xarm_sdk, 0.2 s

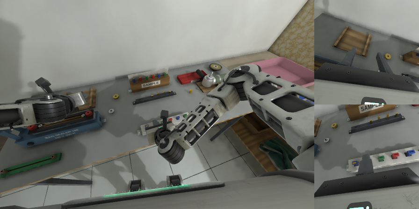R 355 -23 66, 77 16 -61, 21 -98 0, 0. L 474 329 155, 77 27 -57, 33 -94 0, 60. Base. Head -6 52. Camera 114 -8 517, 61 -6 -79, -10 -99 0
right.set_servo_cartesian([355.4, -23.0, 66.2, 179.9, -52.1, 12.1])
right.set_gripper_position(0)
left.set_servo_cartesian([474.0, 328.6, 154.5, -179.8, -55.1, 19.1])
left.set_gripper_position(467)
base.move(0.0, 0.0, 0.0)
head.move(-5.9, 52.0)

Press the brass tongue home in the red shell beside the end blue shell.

right.set_servo_cartesian([354.2, -23.4, 57.3, 179.8, -51.7, 12.2])
right.set_gripper_position(3)
left.set_servo_cartesian([474.1, 328.6, 154.3, -179.8, -55.1, 19.0])
base.move(0.1, 0.0, 0.0)
